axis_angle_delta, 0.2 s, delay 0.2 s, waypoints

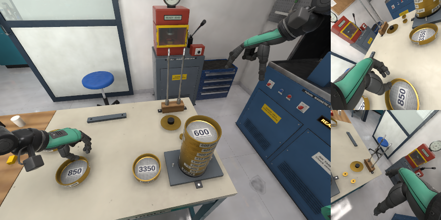R 514 -367 1108, -1 -1 -100, 87 48 -1, 96, tips 15 -12 123, 24 105 124, 6 106 125, -10 40 66, -21 39 60. L 440 226 866, 0 -2 -100, -71 71 -2, 20, tips 15 -29 124, 24 -64 125, 6 -64 125, -10 -40 66, -22 -39 59. Base. Camera 132 -16 1321, 72 -15 -68, -18 -98 2

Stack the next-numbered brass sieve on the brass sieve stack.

right position: 0.0 0.0 0.0; rotation: -0.36 -0.90 -0.23 0.1; thumb: 0.0 0.0 0.0; index: 0.0 0.0 0.0; middle: -0.1 0.0 0.0; ring: 0.0 0.0 0.0; little: 0.0 -0.1 0.2
left position: -0.2 0.0 -3.3; rotation: -0.26 -0.17 0.95 0.3; gripper: 1.5; thumb: 0.1 -0.3 0.0; index: 0.0 0.1 0.0; middle: 0.0 0.1 0.0; ring: 0.0 0.0 0.0; little: 0.0 0.0 0.0
base: 0.0 0.0 0.1
